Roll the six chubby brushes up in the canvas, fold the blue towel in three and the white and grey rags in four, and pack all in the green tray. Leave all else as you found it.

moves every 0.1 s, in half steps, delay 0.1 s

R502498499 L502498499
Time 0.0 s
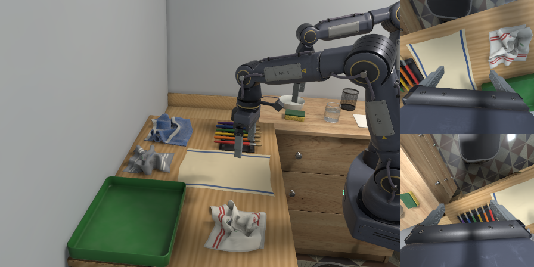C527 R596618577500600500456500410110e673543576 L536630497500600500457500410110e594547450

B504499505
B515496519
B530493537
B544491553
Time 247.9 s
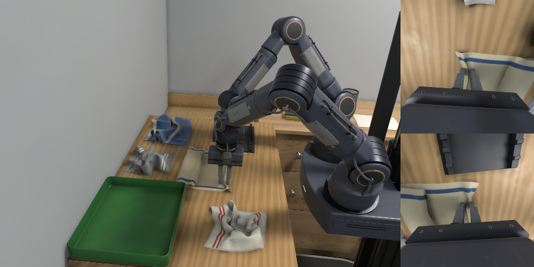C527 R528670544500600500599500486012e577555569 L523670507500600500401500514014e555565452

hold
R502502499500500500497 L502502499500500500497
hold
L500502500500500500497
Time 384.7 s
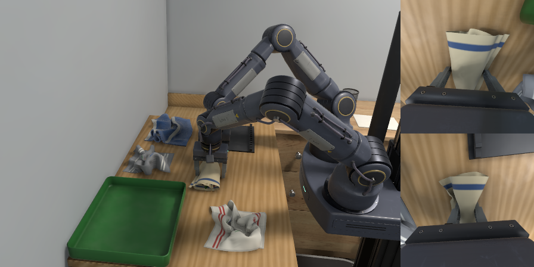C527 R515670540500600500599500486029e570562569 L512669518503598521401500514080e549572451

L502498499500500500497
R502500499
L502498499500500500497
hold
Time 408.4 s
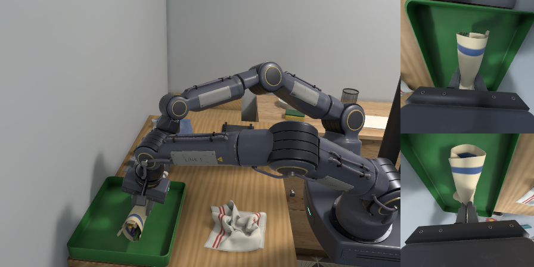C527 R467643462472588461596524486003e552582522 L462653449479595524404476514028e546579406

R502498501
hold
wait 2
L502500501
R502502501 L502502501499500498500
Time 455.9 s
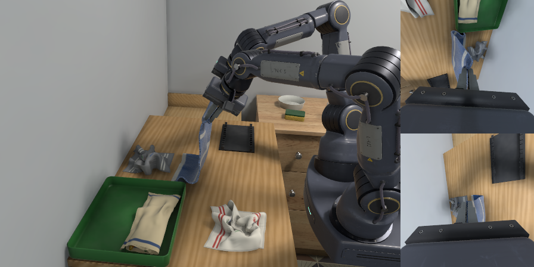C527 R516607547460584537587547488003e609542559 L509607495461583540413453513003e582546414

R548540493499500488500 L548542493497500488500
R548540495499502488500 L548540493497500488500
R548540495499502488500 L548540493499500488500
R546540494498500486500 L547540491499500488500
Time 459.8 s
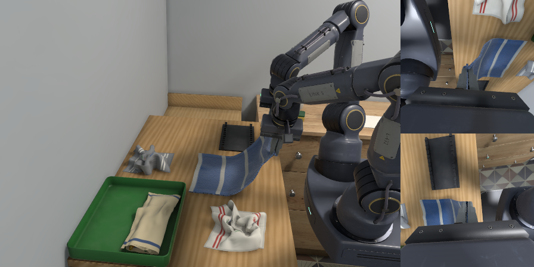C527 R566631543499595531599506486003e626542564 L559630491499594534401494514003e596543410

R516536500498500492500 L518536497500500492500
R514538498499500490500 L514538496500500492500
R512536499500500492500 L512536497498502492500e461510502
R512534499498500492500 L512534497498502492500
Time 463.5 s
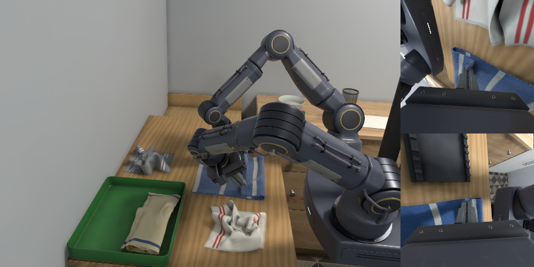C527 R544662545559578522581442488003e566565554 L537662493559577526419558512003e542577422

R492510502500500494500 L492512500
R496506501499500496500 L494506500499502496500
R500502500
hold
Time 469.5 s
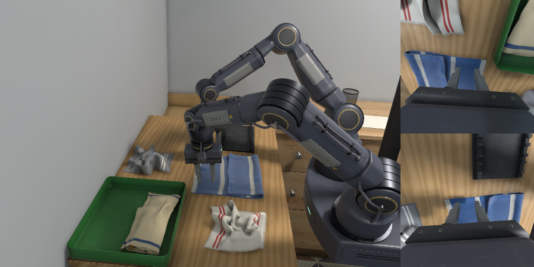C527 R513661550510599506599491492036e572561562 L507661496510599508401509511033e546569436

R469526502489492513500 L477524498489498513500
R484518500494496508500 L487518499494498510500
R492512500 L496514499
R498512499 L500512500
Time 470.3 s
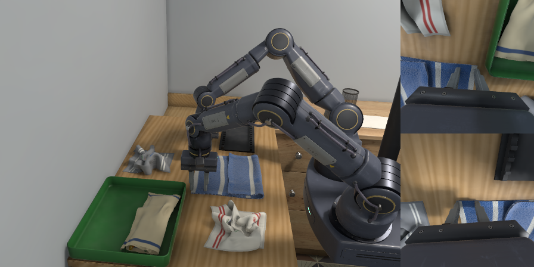C527 R506669551500600499600500498036e569566566 L502669496500600500400500509033e544571443

hold
hold
R502504499
hold
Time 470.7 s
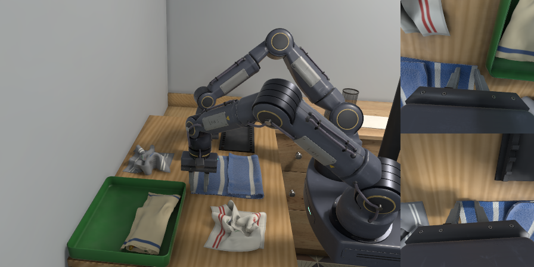C527 R506670551499600500600501498033e569566566 L502669496500600500400500509033e544571443

hold
R502504499500500500497 L502502499500500500497
hold
R502504499500500500497
L501502498500500500497
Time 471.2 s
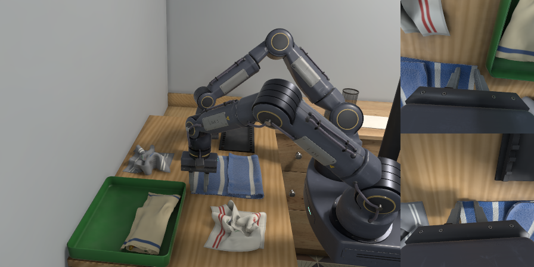C527 R506670551499600499600501497028e569566566 L502670496500600500400500509031e544571443

R502504499502500499497
L500502500500500500497
R502504499500500500497
L502502499500500500497
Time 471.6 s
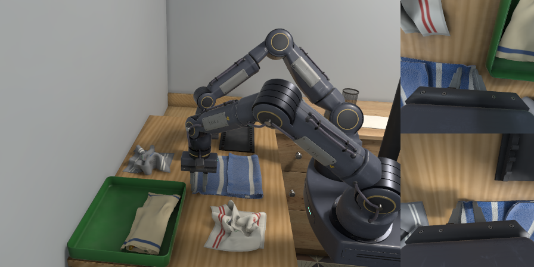C527 R506670551500600500600500497023e569566565 L502670496500600500400500509025e544572443

R502502499500500500497
L501502498500500500497
R502504499500500500497
L501502498500500500497
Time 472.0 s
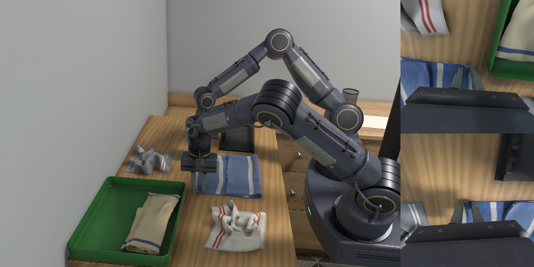C527 R506670551500600500600500497017e569566565 L502670496500600500400500509020e544572443

R502502499500500500497
L502502499500500500497
R502504499500500500497
L500502500500500500497
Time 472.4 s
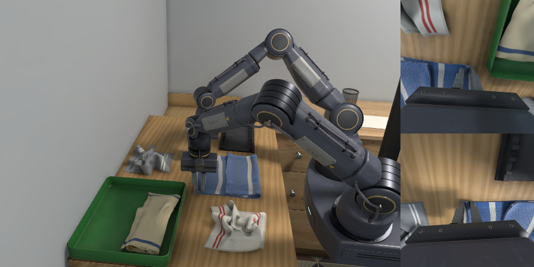C527 R506670551500600500600500497015e569566566 L502670496500600500400500509014e544572443

R502502499500500500497
L501502498501500502497
R502504499500500500497
L501502498500500500497
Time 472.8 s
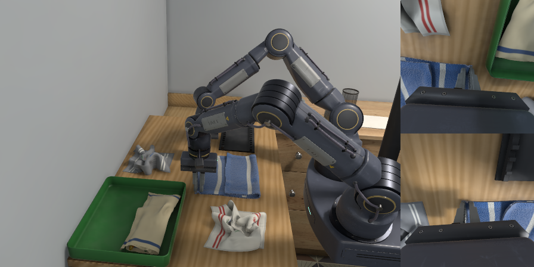C527 R506670551500600499600500497009e569566566 L502670496500600500400500509008e544572443

hold
hold
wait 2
L502502499498500501507
hold
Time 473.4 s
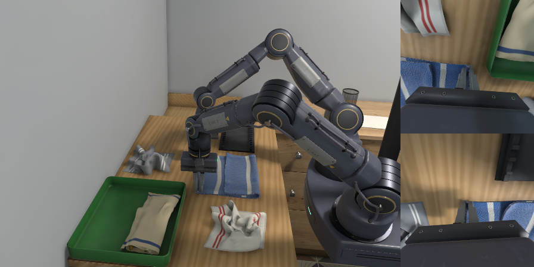C527 R506670551500600499600500497005e569566566 L502670496500600500400500509005e544572443

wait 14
R502504499500500500504 L501502498500500500504
hold
hold
hold
hold
hold
hold
R504500499 L502498499
R506494498501500502500 L504492499501500502500
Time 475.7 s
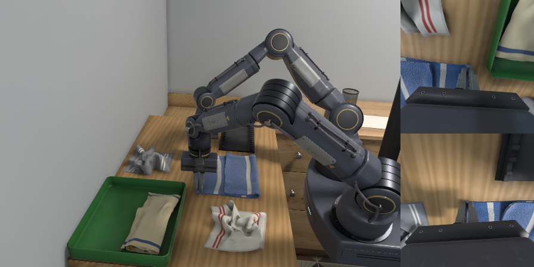C527 R506670551500600499600500497005e569566566 L502670496500600500400500509005e544571443

R510484499501502504500 L508484498501500504500
R512474499501502504500 L512474497501500504500
R514468498501502504500 L516466498501500504500
R516464498502504506500 L518464497500500506500
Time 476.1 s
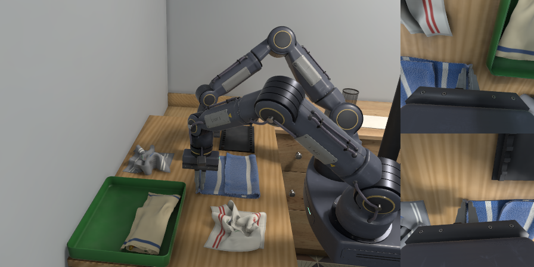C527 R507666551498600500600502496005e573563566 L503666496498600500400498509005e547568442

R520464497500504508500 L520464497500500508500
R524466496500502508504 L524468498500500508500
R528470497500500508500 L526470497500500508500
R528472497500500508500 L530472496500500508500
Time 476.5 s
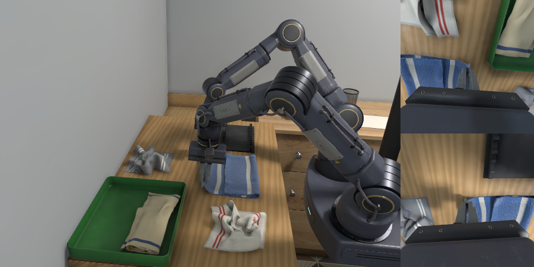C527 R511659550492600500600508494005e581556566 L507659495492600500401492509005e553561440

R530474496500500508500 L530474496503500510500
R532474495501500510500 L532474495503500510500
R534478497501500510500 L534478495501500510500
R534482497501500510500 L536482496501500510500
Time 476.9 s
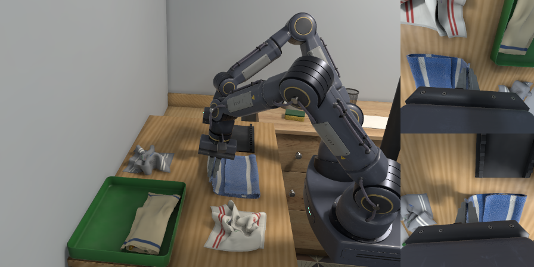C527 R518654549485599501599515494005e590551566 L513654494486599502401486509005e560555437

R536490496501500510500 L536490496501500510500
R538494494501500510500 L538496496501500510500
R538500496501500510500 L538500496501500510500
R536502496501500510500 L538502496501500510500
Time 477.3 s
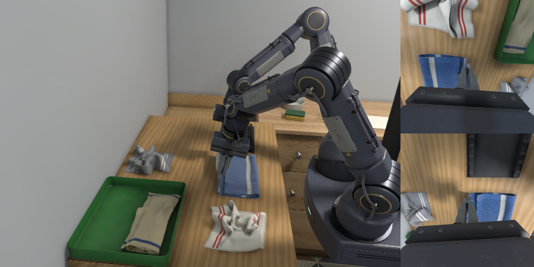C527 R525652548478598501597522495005e598547566 L521652494478598502403478509005e567550436

R538506496499500511500 L538506496501500510500
R538508494499500511500 L538508496501500510500
R536512496501500510500 L536512496501500510500
R534514495501502510500 L534516495501500510500
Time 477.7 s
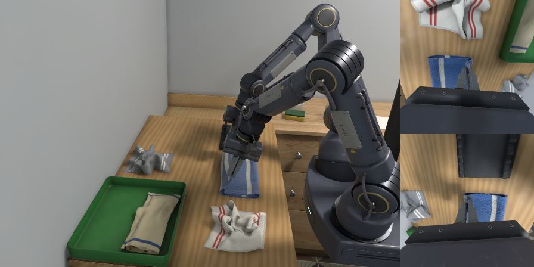C527 R533654548471596501596529494004e605545565 L529654493471596503405471508005e572547437

R532520495501502510500 L534520495501500510500
R531520498501502510500 L532520495501500510500
R531524498503502510500 L532522495500500508500
R528524497503502510500 L530524496500500508500e506500521
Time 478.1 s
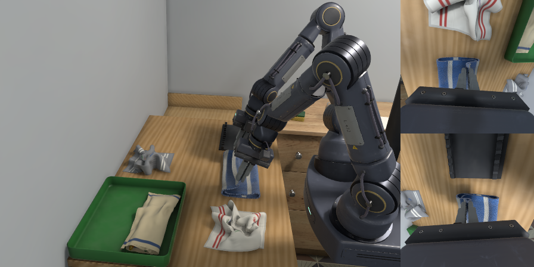C527 R538658547465594502594535493004e607544564 L534657492465594503407465508005e575546440

R524522496500500508500 L526524495500500508500
R520520497500500506500 L522522498502500506500
R516514498 L516514498501500504500
R512510497 L510510497
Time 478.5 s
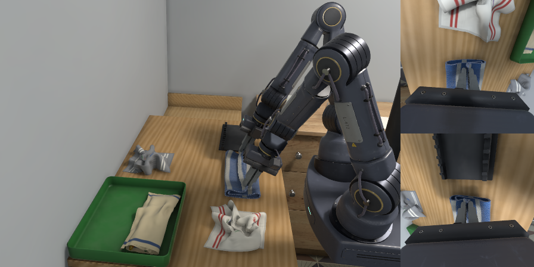C527 R543663547460592503591540493004e606543561 L540663492460592504409460508005e576546445

hold
hold
L502498499
hold
hold
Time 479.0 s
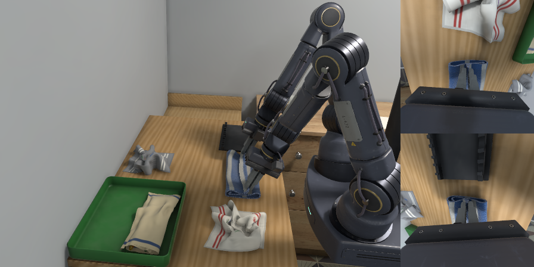C527 R544664546460591503591540493004e605543560 L541664492460592504409460508005e576546446

R499498498500500500500 L502498499500500500500
R499498498499500498500 L501498498499500498500
R498498501500500494500 L499498498500500492500
R498496501501500487500 L500498500499500488500
R498496501500500484500 L500498500500500484500
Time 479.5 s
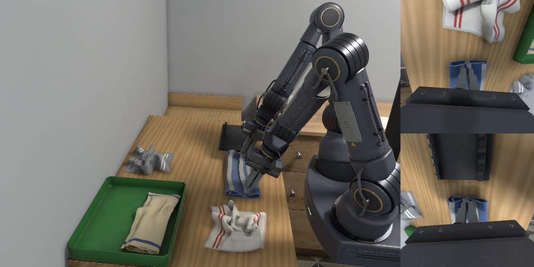C527 R544664546462592503592538493004e605544561 L541663492462593503408462508005e575546445

R500498500497500482500 L502498499499500482500
R498498499497500482500 L501496498499500482500
R498496499498500484500 L501496498498500486500
R499496498499500490500 L501498498499500490500
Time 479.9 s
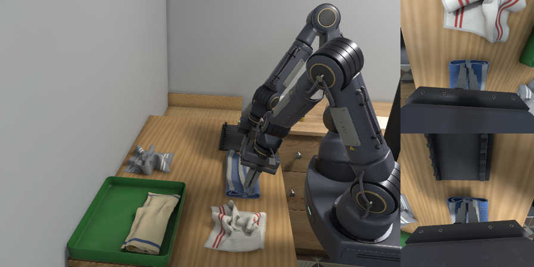C527 R543663547475597501597525493004e602546565 L540663492475597502403475509005e570548440

R501498498500500494500 L502498499500500494500
L502498499
hold
R502498499
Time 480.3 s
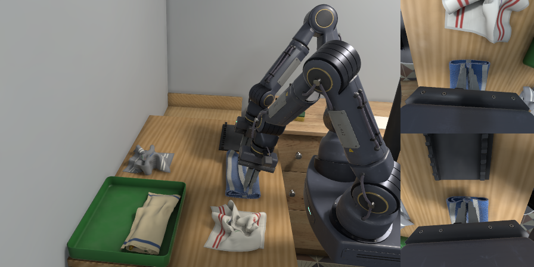C527 R543663547479598501597521493004e602546565 L540663492479598502403479509005e569549439

hold
R502498499500500500540 L502500499500500500540
R504498499500500500540 L504500499499500498540
R504498499499500498540 L504500499499500496540
R506498498500500494540 L506498498498500494540
R510498497500500492540 L508498498500500494540
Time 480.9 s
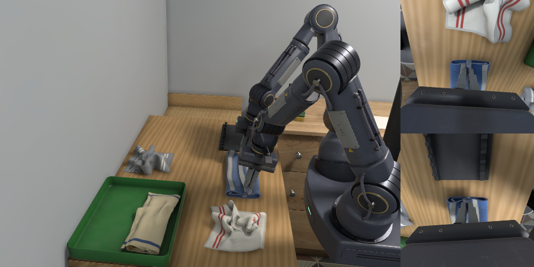C527 R543663546479598501598521493009e602546565 L541663492480598502402480509008e569549439

R512498497499500490540 L512498497500500492540
R514498498499500490529 L514498496499500488530
R514498496499500490500 L512498499499500488500
R515498496499500488500 L512498499499500488500
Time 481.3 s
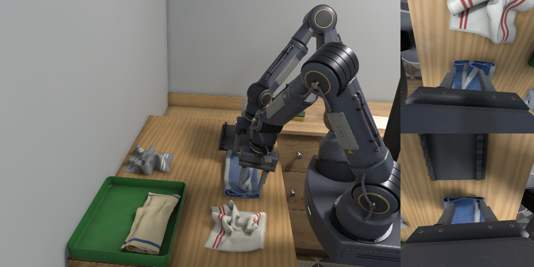C527 R545663546486599501599514492066e601546566 L543663491486599501401486509060e568550437

R515496496499500488500 L512498497499500488500
R514496498499500488500 L512496497499500488500
R512498499499500490500 L512496497499500490500
R510498497500500492500 L510498497500500492500
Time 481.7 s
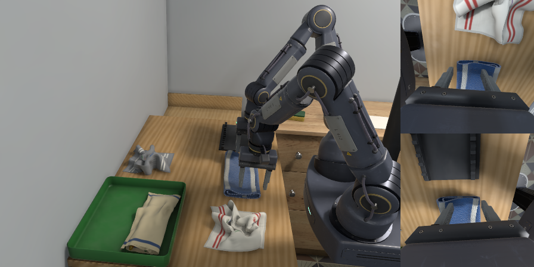C527 R548662546496600500600504492066e600547566 L545662491496600500400496509066e565551435

R510498497500500494500 L508500498500500494500
hold
hold
L502498499
